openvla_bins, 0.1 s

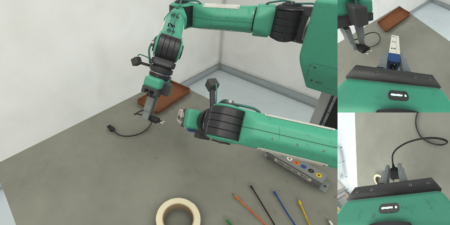R -65 8 728, -30 92 24, 26 -16 95, 22. L 70 24 701, -23 0 97, 96 18 23, 30. Camera 599, -6 -79 -61

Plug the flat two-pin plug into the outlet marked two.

130 125 128 130 114 122 0 128 128 128 128 128 128 0
